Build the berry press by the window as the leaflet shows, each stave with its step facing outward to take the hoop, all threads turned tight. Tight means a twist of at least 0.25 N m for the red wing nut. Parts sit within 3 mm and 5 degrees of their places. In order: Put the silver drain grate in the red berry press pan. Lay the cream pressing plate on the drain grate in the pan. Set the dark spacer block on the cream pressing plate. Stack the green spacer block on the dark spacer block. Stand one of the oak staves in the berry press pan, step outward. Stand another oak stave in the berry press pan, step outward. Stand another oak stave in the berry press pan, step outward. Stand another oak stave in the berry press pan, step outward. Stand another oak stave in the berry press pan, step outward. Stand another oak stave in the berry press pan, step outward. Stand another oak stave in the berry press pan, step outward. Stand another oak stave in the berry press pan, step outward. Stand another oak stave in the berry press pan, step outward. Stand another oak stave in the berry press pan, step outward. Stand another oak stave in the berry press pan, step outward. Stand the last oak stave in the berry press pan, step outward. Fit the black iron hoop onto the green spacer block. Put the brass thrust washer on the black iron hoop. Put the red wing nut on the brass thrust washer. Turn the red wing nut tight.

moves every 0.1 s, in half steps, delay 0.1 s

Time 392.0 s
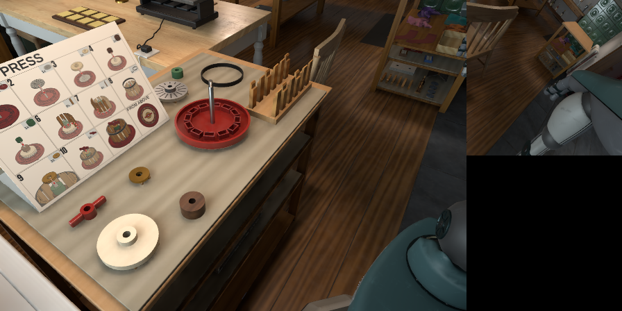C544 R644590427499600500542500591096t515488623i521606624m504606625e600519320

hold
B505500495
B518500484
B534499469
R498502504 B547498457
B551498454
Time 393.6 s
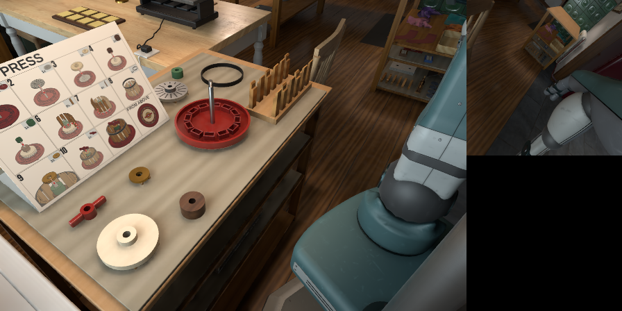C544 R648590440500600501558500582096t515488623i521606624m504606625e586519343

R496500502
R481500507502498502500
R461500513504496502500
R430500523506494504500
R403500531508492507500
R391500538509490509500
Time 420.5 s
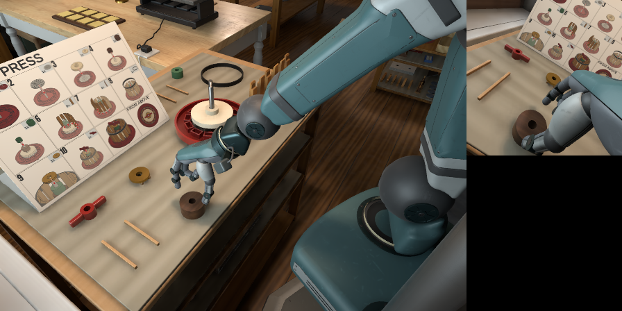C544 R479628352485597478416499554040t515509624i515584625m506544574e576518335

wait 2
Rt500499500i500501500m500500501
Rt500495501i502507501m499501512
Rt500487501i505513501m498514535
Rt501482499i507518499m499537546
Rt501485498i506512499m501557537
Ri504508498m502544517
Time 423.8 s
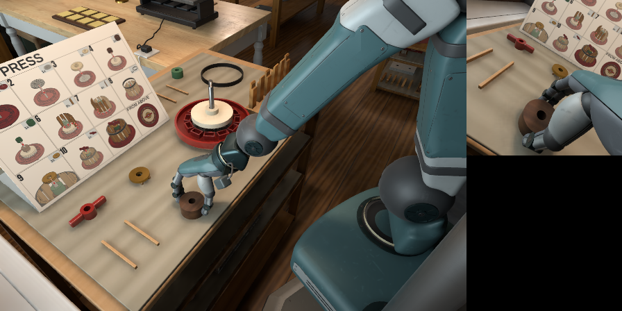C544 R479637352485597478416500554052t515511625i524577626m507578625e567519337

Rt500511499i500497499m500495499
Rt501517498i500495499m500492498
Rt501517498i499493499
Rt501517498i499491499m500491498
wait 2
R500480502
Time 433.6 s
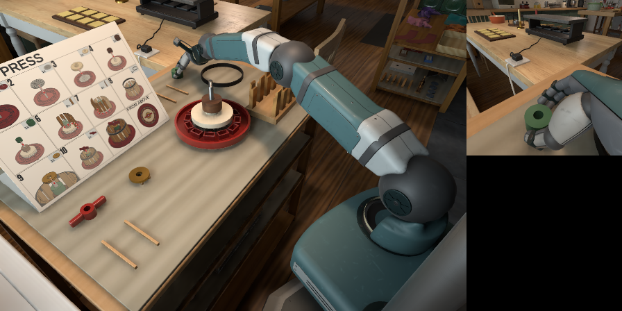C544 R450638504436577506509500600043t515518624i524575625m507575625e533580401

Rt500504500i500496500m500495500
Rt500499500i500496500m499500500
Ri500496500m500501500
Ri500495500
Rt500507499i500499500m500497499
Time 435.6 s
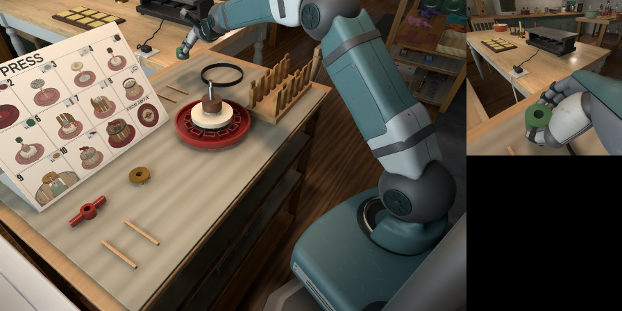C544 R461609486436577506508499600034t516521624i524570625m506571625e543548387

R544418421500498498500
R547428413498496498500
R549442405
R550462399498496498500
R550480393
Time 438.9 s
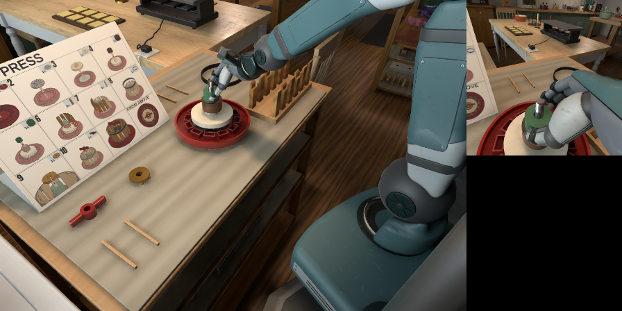C544 R486613427442582496493500600039t515519625i524572625m506573625e569520347

Rt500493500i500509500m500509500
Rm500505500
hold
hold
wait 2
R500488500t500496500i500504500m500504500
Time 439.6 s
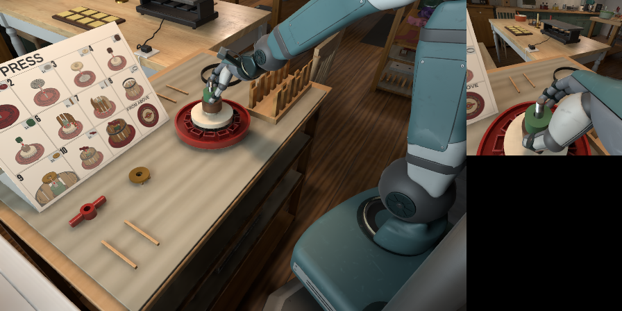C544 R486613427442582496493500600056t515511625i524582625m506582625e569520347

R500478500
R500472500
R500476500
R500486500
hold
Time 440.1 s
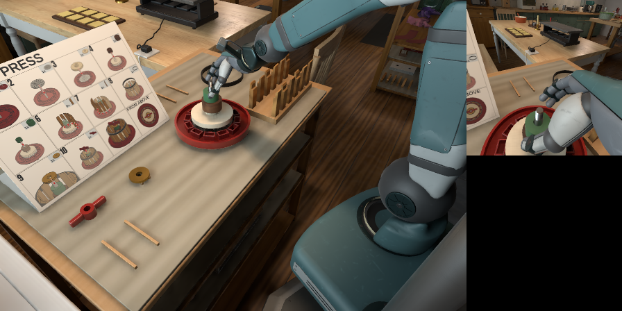C544 R486608427442582496493500600064t515508625i524586625m506586625e571520345

hold
Ri500501500
Rt516507501i501510499m500504501
Rt544531494i502528493m500519501
Rt555556477i502544482m499542494
Rt537572460i502542477m498552485
Rt501569455i501528480m498541482
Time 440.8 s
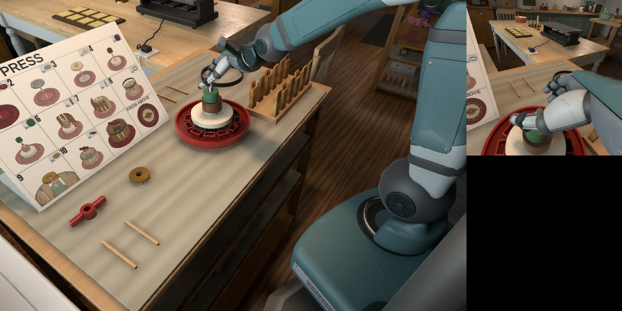C544 R486607427442582496493500600059t567545614i526622615m506617625e571519345

Rt486545469m499521486
Rt485523483i500506495m500511489
Rt493507495i499494504m500503497
Rt499499502i498471514m500483509
Rt501496504i497450510m500455514
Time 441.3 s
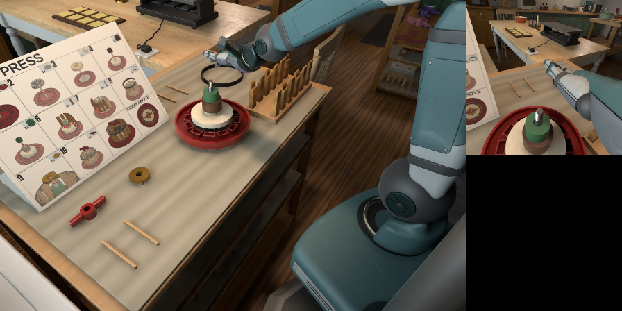C544 R486607427442582496493500600026t559603574i526637603m504649606e571519345

Rt502496505i497452500m500443505
Rt505495503i498468492m500456495
hold
Rm500492496
hold
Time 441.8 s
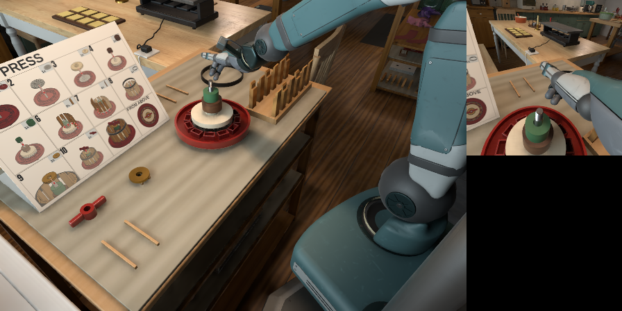C544 R486607427442582496493500600000t563597579i523581605m504587613e571519345

Ri500487493m500485491
hold
Ri500496497m500495496
Ri500497498m500497498
Ri500497498m500497498
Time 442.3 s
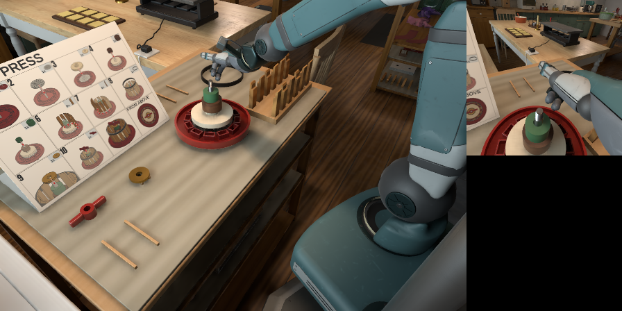C544 R486607427442582496493500600000t564596580i523570599m504573605e571519345

Ri500496498
hold
hold
Rt504491505
Rt502492504
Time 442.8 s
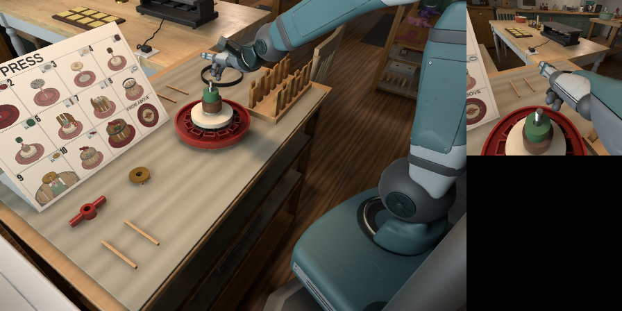C544 R486607427442582496493500600000t564596580i523567597m505569602e571519345

Rt511486506
Rt525470507
Rt525470506
Rt519468505
Rt508473506
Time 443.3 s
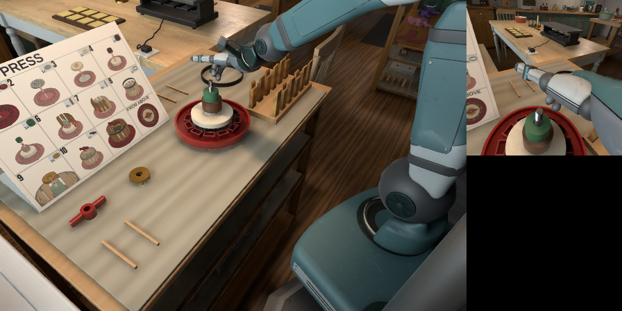C544 R486607427442582496493500600000t590563590i523567597m505569602e571519345

Rt503475507
Rt500475507
Rt497474507
Rt494472506
Rt492472505
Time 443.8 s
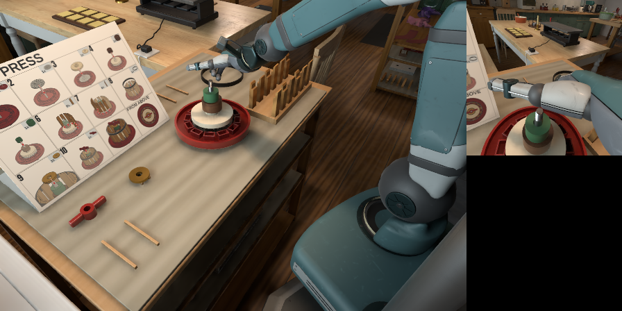C544 R486607427442582496493500600034t591519601i523567597m505569602e571519345

R504498502498502502500t491472503
R519500511490512503500t490479503
R538500525478526504500t487486505
R567500543461548507500t486493507
R592502557447566510500t486496507
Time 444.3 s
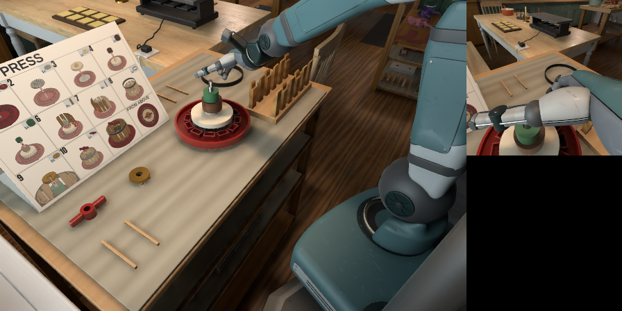C544 R492607430440580495506511599063t576490608i523567597m505569602e571519345

R608502564443578512500t485497507
R611502566443584512500t484498506
R613500567445588510500t484499506
R615502567447592508500t483499505
R613502567451594506500t480499505
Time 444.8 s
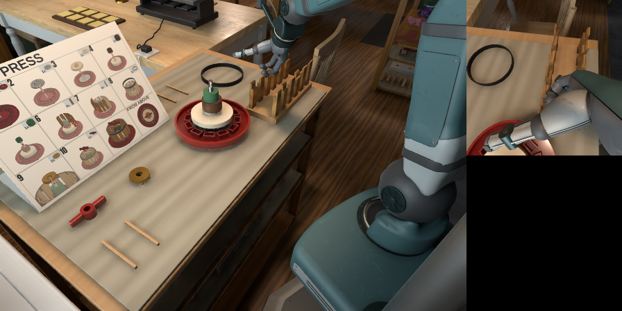C544 R518607447431572506563556554067t552486618i523567597m505569602e572520350

R612502564454596505500t482500504
R610504564454594501500t483501503
R600508560458588497500t484501502
R573516544470566498500t483502501
R542522525484540497500
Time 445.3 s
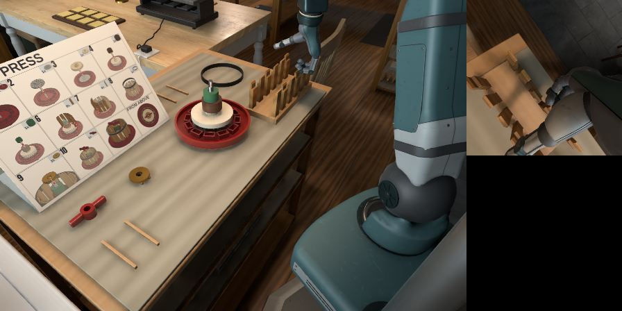C544 R545609463445578529572563469066t524487623i523567597m505569602e571526368

R517516509494518500500
R506506504498506500500
hold
hold
Rt500510501
Rt499517502
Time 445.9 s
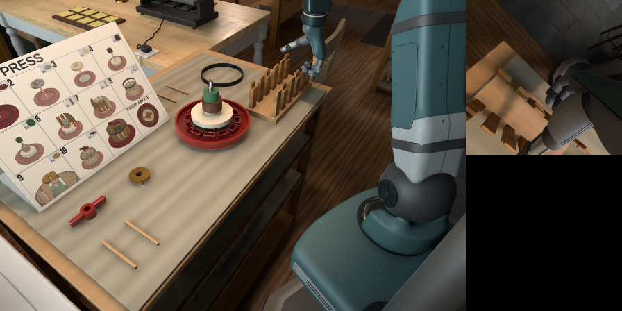C544 R549611465449580532568560458065t515489623i523567597m505569602e572529374

Rt499532503
Rt500534500
Rt501529499
hold
hold
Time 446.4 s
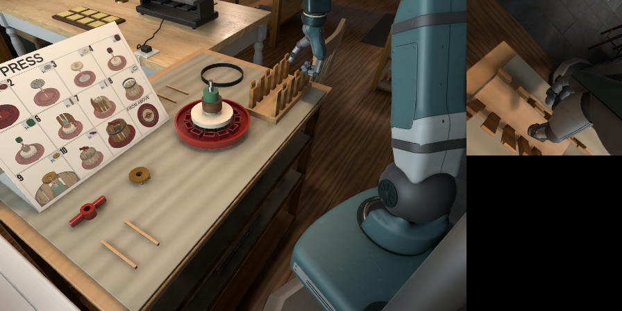C544 R549611465449580532568560458023t515530625i523567597m505569602e572529374

hold
hold
R500514500
R500530500
R500546500
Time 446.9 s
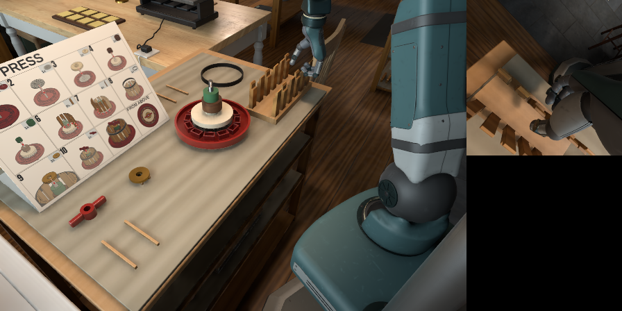C544 R549613465449580532568560458019t515534625i523567597m505569602e572529374

R500552500
R498544502
R496532504
R498516502
hold
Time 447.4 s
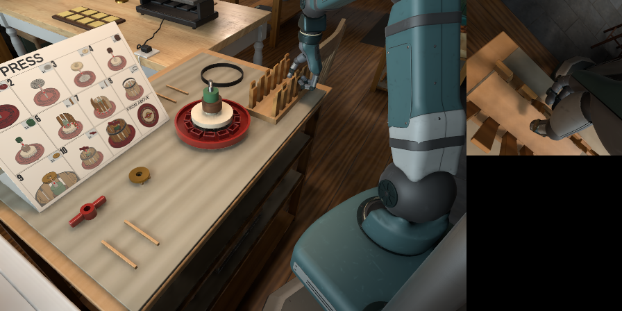C544 R548624466449580532568560458019t515534625i523567597m505569602e571531378

hold
hold
Rt500506499
Rt501510497
Rt501510497
Rt502509497
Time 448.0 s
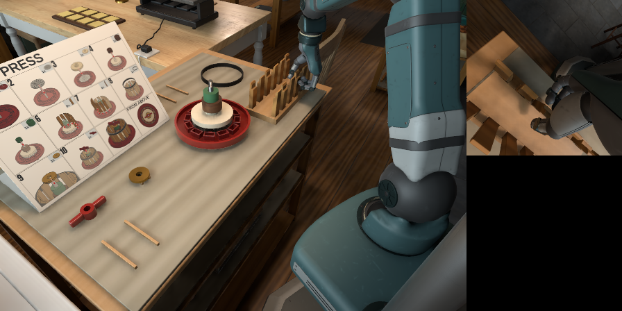C544 R548624466449580532568560458014t515539624i523567597m505569602e571531378

Rt502509496
Rt502509496
Rt501509496
Rt501509495
Rt501509495
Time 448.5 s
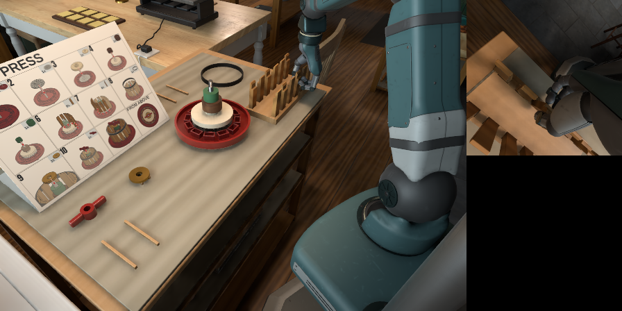C544 R548624466449580532568560458006t517548620i523567597m504570602e571531378

hold
Rt502506497
hold
R498498500
R498480500
R496458502
R483428509
